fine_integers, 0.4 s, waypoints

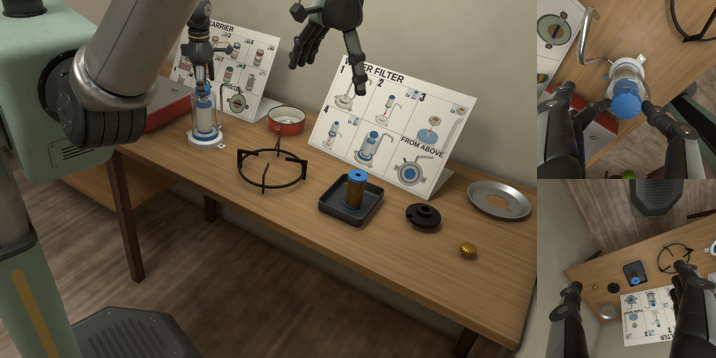R 456 -340 1231, 0 0 -100, 0 100 0, 126, tips 0 -75 145, 23 74 147, 0 74 147, -23 74 147. L 520 213 968, 1 0 -100, -60 -80 -1, 41, tips 0 30 145, 23 -78 145, 0 -29 146, -23 -79 145. Base. Camera -116 -848 1550, 52 60 -60, 77 -63 4
45626,-34047,123079,-1,-31401,-22,12610,0,-7531,14509,2303,7363,14674,0,7363,14674,-2303,7364,14674,52036,21322,96804,-29751,9984,-160,4073,0,2952,14453,2303,-7791,14537,0,-2891,14640,-2303,-7938,14484,0,0,0

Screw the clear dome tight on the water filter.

45659,-34043,123070,0,-31407,-15,12610,0,-7528,14510,2303,7360,14675,0,7360,14675,-2303,7360,14675,51195,21155,102406,-29753,9996,-151,6686,0,4437,14456,2303,-9344,13671,0,-4216,14615,-2303,-9338,13684,11,-9,-5
